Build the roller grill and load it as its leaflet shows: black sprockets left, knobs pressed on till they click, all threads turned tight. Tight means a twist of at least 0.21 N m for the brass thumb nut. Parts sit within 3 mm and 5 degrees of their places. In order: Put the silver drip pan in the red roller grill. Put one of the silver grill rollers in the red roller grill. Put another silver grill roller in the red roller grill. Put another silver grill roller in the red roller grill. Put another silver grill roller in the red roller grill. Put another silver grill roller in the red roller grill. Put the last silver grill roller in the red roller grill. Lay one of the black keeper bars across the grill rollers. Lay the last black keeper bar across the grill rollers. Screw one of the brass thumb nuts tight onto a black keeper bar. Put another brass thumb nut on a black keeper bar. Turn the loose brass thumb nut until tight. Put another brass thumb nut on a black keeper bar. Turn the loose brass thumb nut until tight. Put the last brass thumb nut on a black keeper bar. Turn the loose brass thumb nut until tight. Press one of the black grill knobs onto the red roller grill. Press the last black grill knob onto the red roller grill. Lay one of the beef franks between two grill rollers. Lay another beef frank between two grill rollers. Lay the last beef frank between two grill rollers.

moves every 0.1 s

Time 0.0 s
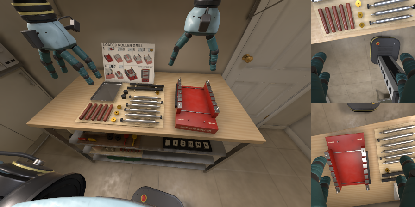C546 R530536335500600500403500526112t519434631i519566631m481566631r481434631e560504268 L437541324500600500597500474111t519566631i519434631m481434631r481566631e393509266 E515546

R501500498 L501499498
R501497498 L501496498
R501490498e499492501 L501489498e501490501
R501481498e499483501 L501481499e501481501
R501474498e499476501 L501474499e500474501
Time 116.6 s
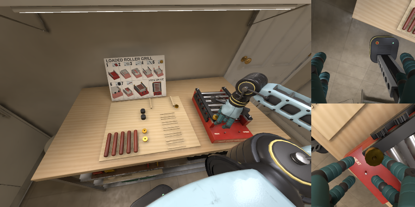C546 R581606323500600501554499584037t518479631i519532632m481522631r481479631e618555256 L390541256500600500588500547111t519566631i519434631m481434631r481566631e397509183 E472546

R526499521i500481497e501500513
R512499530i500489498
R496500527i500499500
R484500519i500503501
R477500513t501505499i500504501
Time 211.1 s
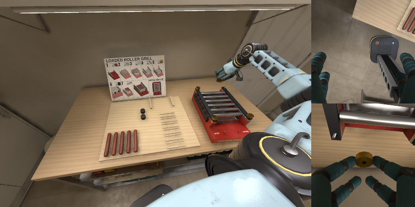C546 R608591400493589545401499486022t519483631i519521631m481511629r481490629e608551299 L390541256500600500588500547111t519566631i519434631m481434631r481566631e397509183 E472546

R545511512500518499500i500489497m500497499r500503499
R528511507500512498500t500505499i500492498m500501501r500499501
Rt499504499i500494498m500504501r500496501
R504502500t499503499i500495499m500505502r500495502
Rt500503499i500496499m500505501
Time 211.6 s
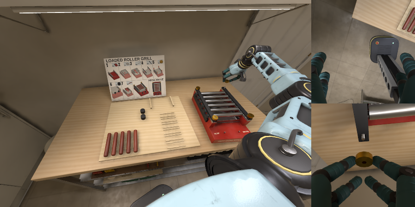C546 R621594403502589545400500503023t518483631i519521631m481511629r481490629e604552303 L390541256500600500588500547111t519566631i519434631m481434631r481566631e397509183 E472546

Rt500502499m500504501r500496501
Ri500496499
R500502496
R501507490499500501500t500505499i500493499m500498500r500502500
R501511488i500493498r500503499
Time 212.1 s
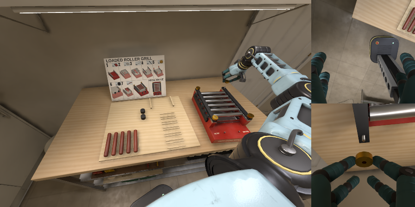C546 R621596402502589545400501503023t518482631i519521631m481514630r481486630e605552302 L390541256500600500588500547111t519566631i519434631m481434631r481566631e397509183 E472546

R500514490
R500514494t500504499
R499512497
R500509498t500503499i500494498r500499500
Ri500495499m500501500r500498501
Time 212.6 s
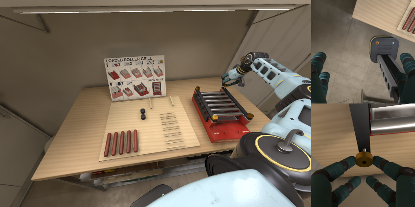C546 R621602400501590544400500503023t518483631i519521631m481512630r481489629e607552300 L390541256500600500588500547111t519566631i519434631m481434631r481566631e397509183 E472546

Rt500502499i500496499m500502500
Rr500498501
Rm500502501
Rt500504499i500495499m500500501r500500499
Ri500493498m500498500r500502499
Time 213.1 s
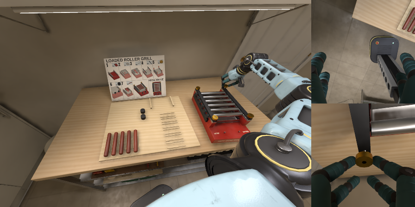C546 R621602400501590544400500503023t518482631i519521631m481514630r481487630e607552300 L390541256500600500588500547111t519566631i519434631m481434631r481566631e397509183 E472546

hold
R499498498m500498499
hold
Ri500494498m500500499r500500501
Rt500503499i500495498m500501500r500499500
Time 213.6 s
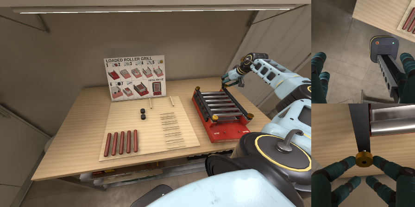C546 R621602400501590544400500503023t518482631i519521631m481512630r481488629e607552300 L390541256500600500588500547111t519566631i519434631m481434631r481566631e397509183 E472546

hold
Ri500495499r500499500
Rt500504499i500494499m500499500r500501500
R500502499
R500504499
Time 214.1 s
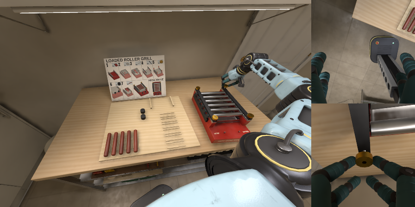C546 R621602400501590544400500503023t518483631i519521631m481512630r481488630e607552300 L390541256500600500588500547111t519566631i519434631m481434631r481566631e397509183 E472546

R499504499
hold
Rt500503499m500501500r500499500
R500499498i500495499m500502501r500498501
Rt500502500i500496499m500503501
Ri500497499
Rt500501500i500499500m500499500r500500499
Rt500499500i500501500m500499499r500500499
Rt500497500i500503500m500502500r500498500
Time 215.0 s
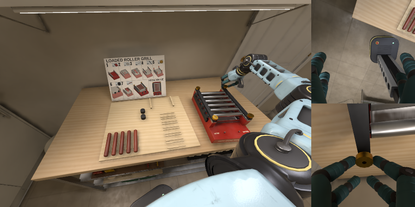C546 R621603400501590544400500503024t518482632i519522632m481513630r481487630e607552300 L390541256500600500588500547111t519566631i519434631m481434631r481566631e397509183 E472546

Rt500496500i500504500m500504500r500496500
hold
Ri500500499m500505500r500494500
Ri500497500m500505501r500495501
R498499499t500500499r500495501
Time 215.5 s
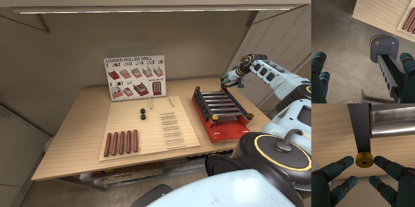C546 R621603400501590544400500503031t518478632i519524631m481519630r481482630e607552300 L390541256500600500588500547111t519566631i519434631m481434631r481566631e397509183 E472546

R488499499i500498500m500503501
R479499497
R480498490
R490498484m500501500
R511498484t501510499
